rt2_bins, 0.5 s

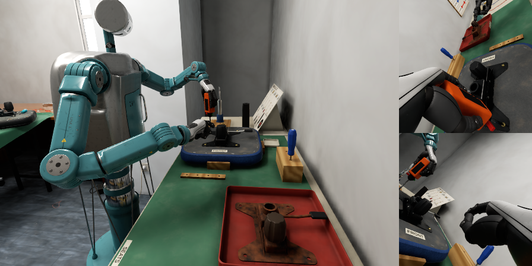R 457 -175 187, 45 49 -74, 50 55 67, 0, tips 33 78 94, 29 110 121, 5 40 64. L 462 255 232, 5 0 -100, -56 83 -2, 36, tips 19 -22 124, 20 -73 126, 3 -72 125. Base. Camera 478 -994 492, -6 95 -32, 100 5 -5

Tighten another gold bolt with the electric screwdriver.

0 128 128 128 128 128 128 255 128 128 128 128 128 128 128 128 128 128 128 128 128 128 128 202 126 128 128 128 128 128 129 127 128 128 128 128
